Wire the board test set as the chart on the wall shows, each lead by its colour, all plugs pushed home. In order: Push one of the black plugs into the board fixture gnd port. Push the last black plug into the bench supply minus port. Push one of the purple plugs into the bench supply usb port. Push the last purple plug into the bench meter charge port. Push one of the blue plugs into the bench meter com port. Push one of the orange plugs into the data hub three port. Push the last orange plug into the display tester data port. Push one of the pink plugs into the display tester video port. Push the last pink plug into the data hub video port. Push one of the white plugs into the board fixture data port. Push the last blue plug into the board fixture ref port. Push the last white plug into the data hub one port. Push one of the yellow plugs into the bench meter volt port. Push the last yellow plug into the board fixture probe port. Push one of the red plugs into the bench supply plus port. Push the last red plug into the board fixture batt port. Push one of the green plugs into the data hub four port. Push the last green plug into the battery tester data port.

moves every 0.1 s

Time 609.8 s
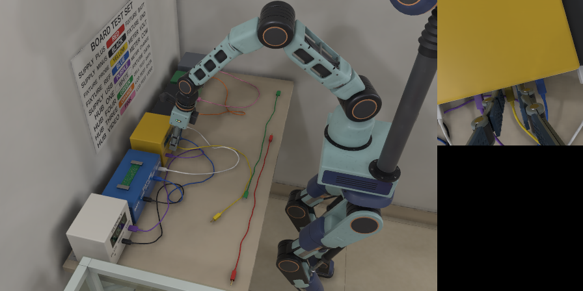C543 R462754523476597505525501597022e537625495

hold
R501497499
R503488499
R506478495501499500500
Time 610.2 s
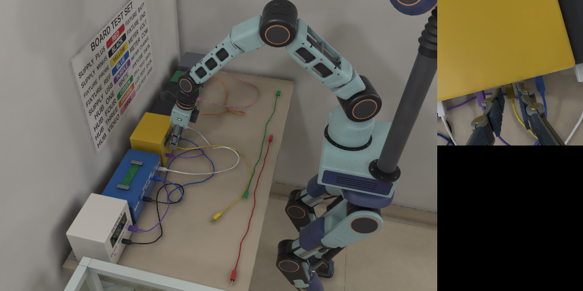C543 R462751522475597506525501597022e538624494

R513473483500495500500
R519475470500490499497
R523483460500485499500
R524492454500481499500
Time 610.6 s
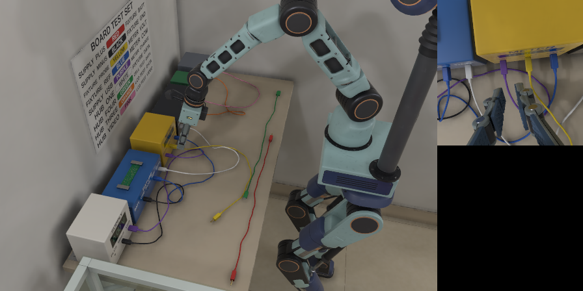C543 R471742508475597501507500600019e549614491

R525497452500479499500
R524499453500478499500
R523501454500478499500
R523503454500477499500
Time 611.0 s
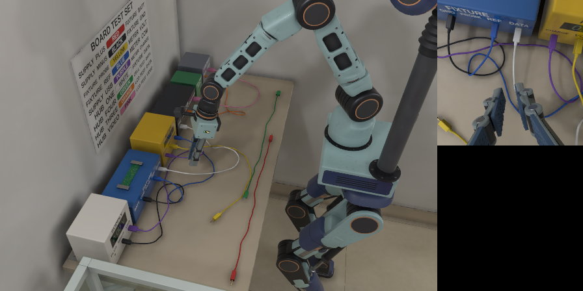C543 R480741491476597495479500598019e557609489

R523505453500477499500
R522508454499478499500
R522509454499479499500
R521510455500480499500
